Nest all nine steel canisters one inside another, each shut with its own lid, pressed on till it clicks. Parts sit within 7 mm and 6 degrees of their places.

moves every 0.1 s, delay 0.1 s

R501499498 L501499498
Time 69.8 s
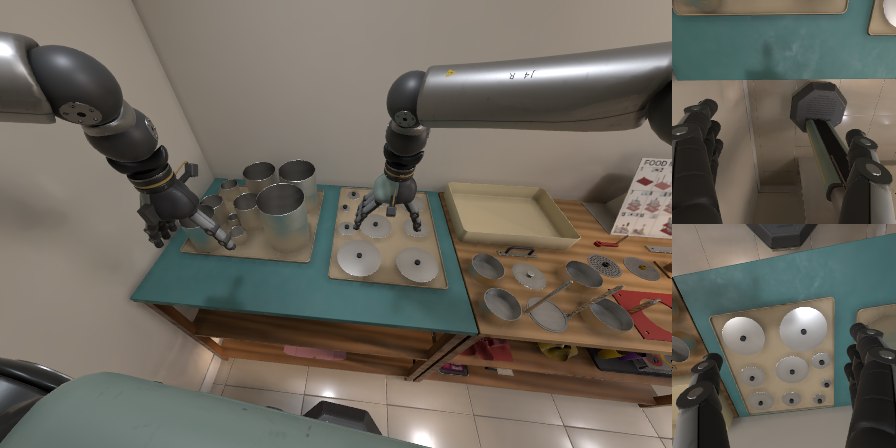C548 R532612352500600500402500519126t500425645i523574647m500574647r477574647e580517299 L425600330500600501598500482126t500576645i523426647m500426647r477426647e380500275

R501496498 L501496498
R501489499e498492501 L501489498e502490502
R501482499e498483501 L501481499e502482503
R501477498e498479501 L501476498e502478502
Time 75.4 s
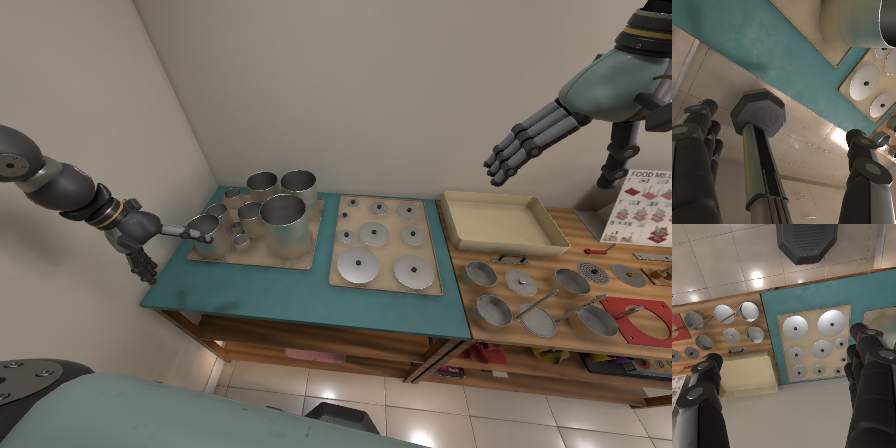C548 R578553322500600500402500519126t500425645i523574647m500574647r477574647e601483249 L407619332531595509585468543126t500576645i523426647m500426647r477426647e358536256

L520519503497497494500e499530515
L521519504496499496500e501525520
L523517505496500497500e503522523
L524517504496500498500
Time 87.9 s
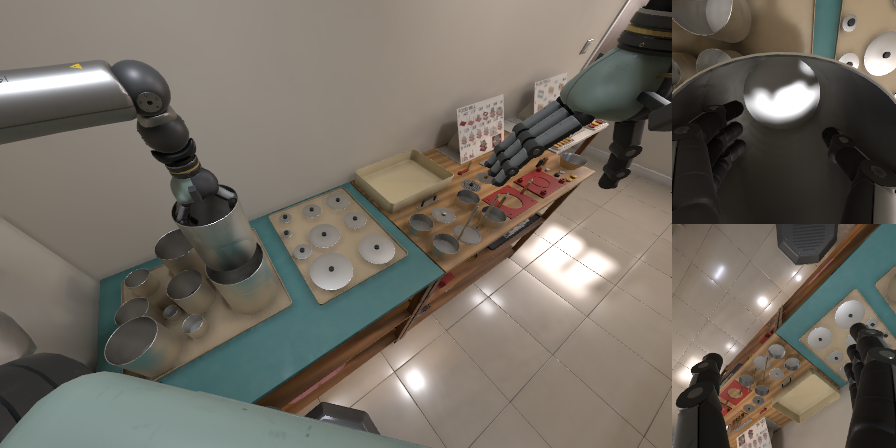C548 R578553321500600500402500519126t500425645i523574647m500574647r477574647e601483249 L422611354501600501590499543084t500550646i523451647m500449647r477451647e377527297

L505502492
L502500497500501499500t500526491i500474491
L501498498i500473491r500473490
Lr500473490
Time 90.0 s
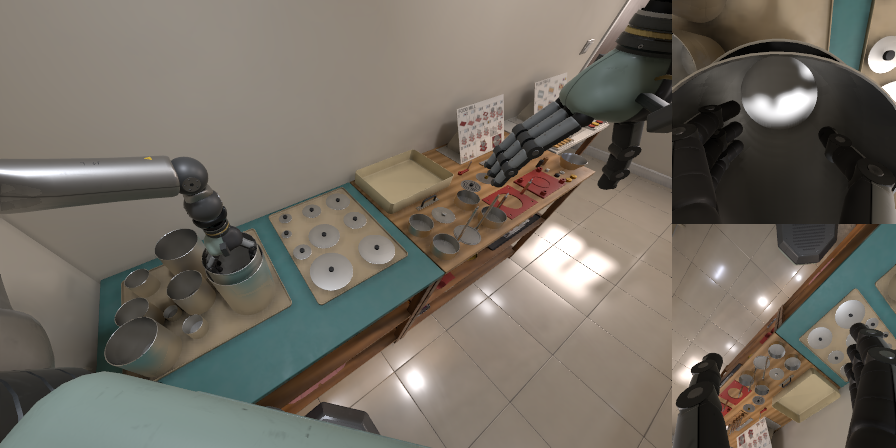C548 R578553321500600500402500519126t500425645i523574647m500574647r477574647e601483248 L425654349500600501591499541080t500546646i523448647m500449647r477449646e377546303

L501529498e505516507
L501518498t500528491e504508507
L501510498t500528491r500474491
L501505498i500477491
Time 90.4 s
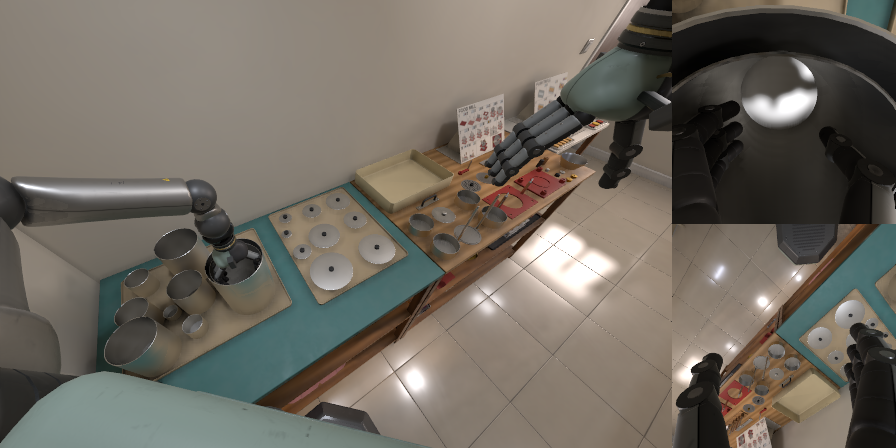C548 R577553321500600500402500519126t500425645i523574647m500574647r477574647e601483248 L425666349500600501591499541081t500547647i523448646m500449647r477448646e379554305

hold
L501502499
hold
Lr500476491
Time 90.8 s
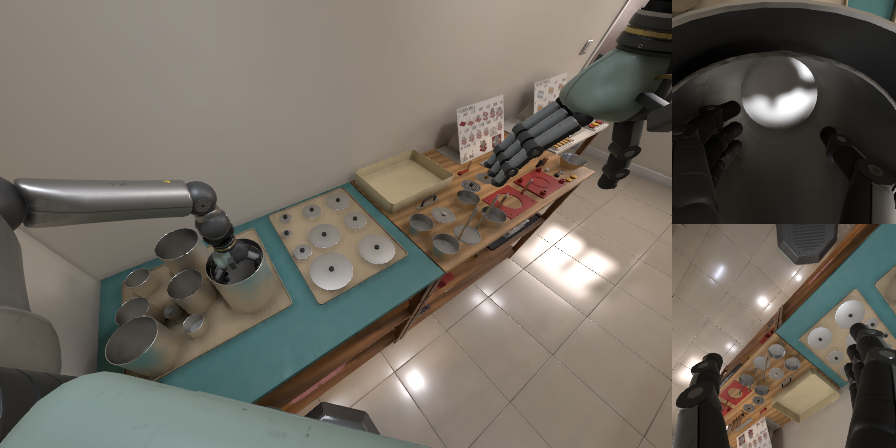C548 R578553321500600500402500519126t500425645i523574647m500574647r477574647e601483249 L425667350501600502591498541082t500548647i523448646m500449647r477447647e379554306

Lt500506497i500496498m500503500r500495498
Lt500497498i500505500m500507500r500504500
Lt500493498i500509500m500510500r500509500
Lt500494499i500511500m500511500r500511500
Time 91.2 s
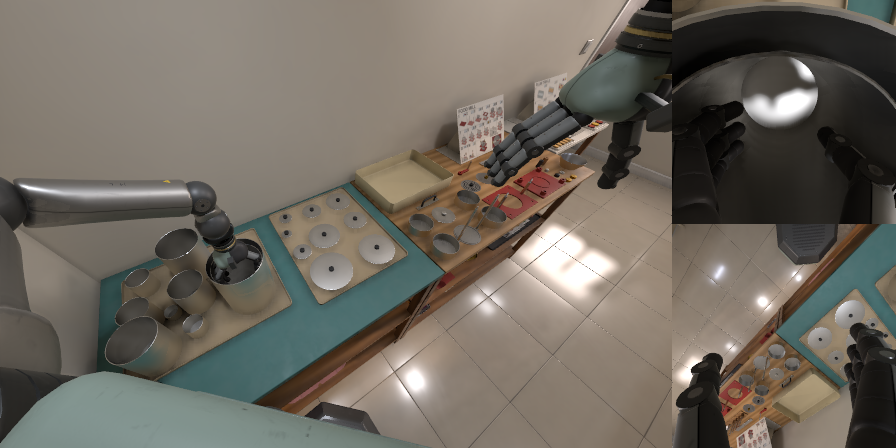C548 R578553321500600500402500519126t500425645i523574647m500574647r477574647e601483249 L425667350501600502591498541073t500544646i523452646m500453647r477450647e379554306

Li500505500m500505500r500511500
Li500505500m500505500r500505500
Lt500501500i500501500m500501500r500501500
L501498498500500500500t500491499i500506500m500506500r500504500
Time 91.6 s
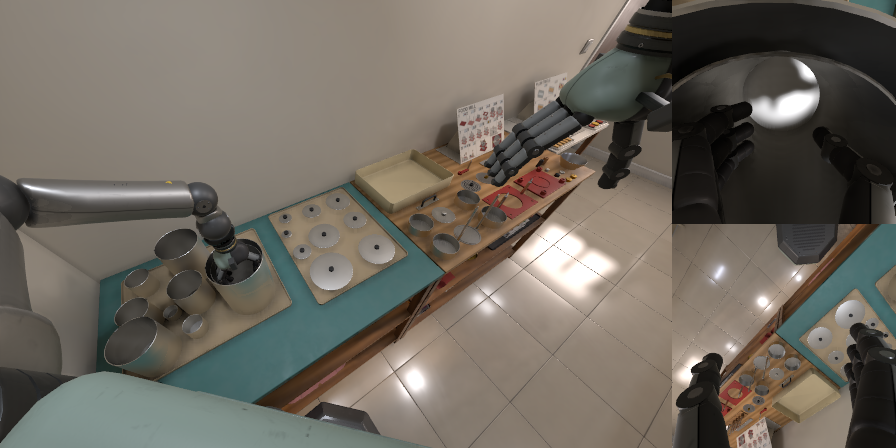C548 R578553321500600500402500519126t500425645i523574647m500574647r477574647e601483249 L425667350500600501591499541061t500540645i523460646m500461647r477461647e380554306

Lt500481496i500510499m500510499r500509499
Lt500480496i500511499m500511499r500511499
Lt500506500i500498500m500497500r500499500
Lt500513502i500494501
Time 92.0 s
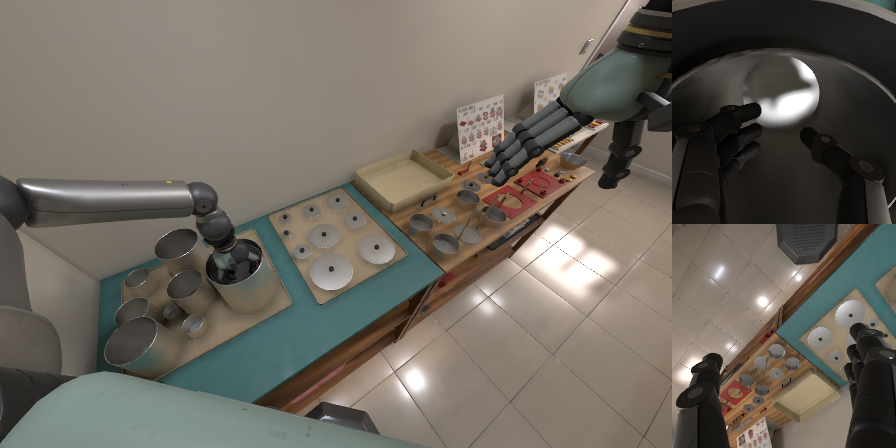C548 R578553321500600500402500519126t500425645i523574647m500574647r477574647e601483249 L425667350501600501591499541036t500524642i523470646m500471646r477469646e380554306

hold
hold
hold
L501486498
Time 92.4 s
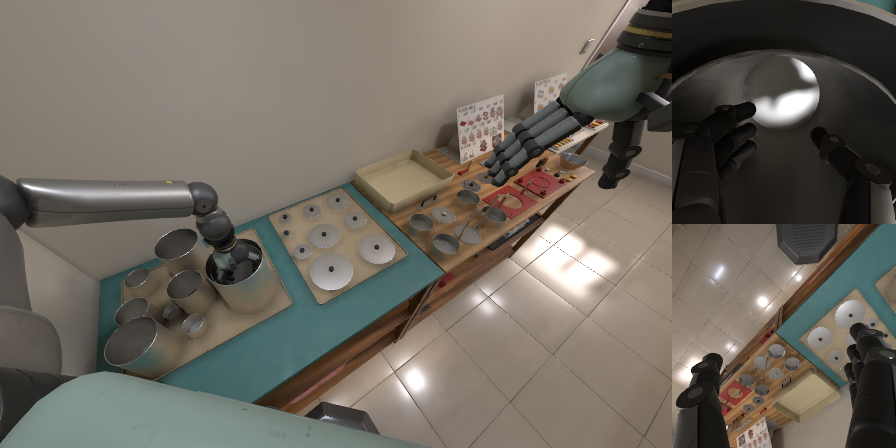C548 R578553321500600500402500519126t500425645i523574647m500574647r477574647e601483249 L425667350500600501591499541057t500538645i523463647m500463646r477464646e380554306

L501471498
L501458499
L500451499499500501500
L496452501
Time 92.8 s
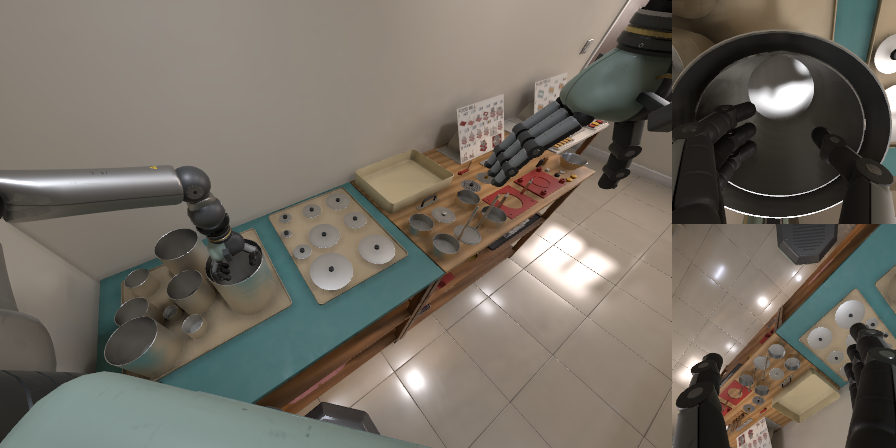C548 R577553321500600500402500519126t500425645i523574647m500574647r477574647e601483249 L425654349501600502591499541058t500538645i523463647m500463646r477463646e377550303

L490462503499499500500t500498500i500502500m500502500r500502500e497484494
L477478508499498500500t500495500i500505500m500505500r500505500
L463490514499498501500t500491500i500509500m500508500r500508500
L454498517499498501500t500489500i500511500m500510500r500510500
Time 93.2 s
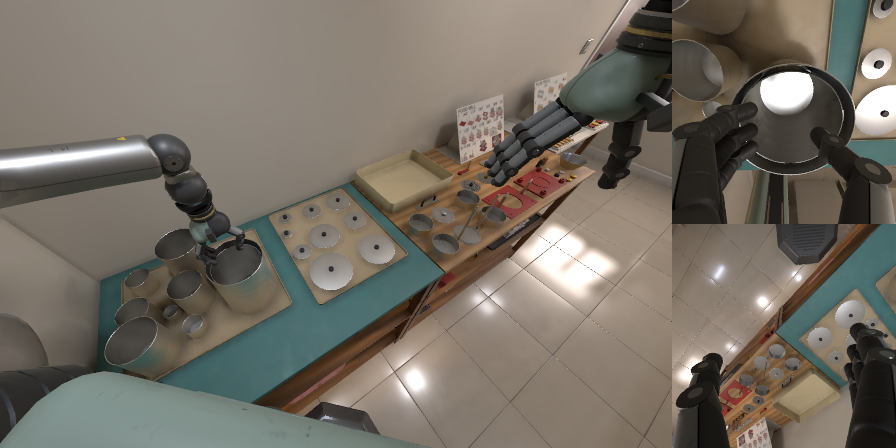C548 R577553321500600500402500519126t500425645i523574647m500574647r477574647e600483249 L417640353500600501590500543052t500536645i523466647m500466646r477466646e374544299

L454499518500498500500t500488500i500511500m500511500r500511500
L462500513500498500500t500488500i500511500m500512500r500512500
L473500509500498500500t500491500m500508500r500508500
L477502509t500493498i500504499m500504499r500504499
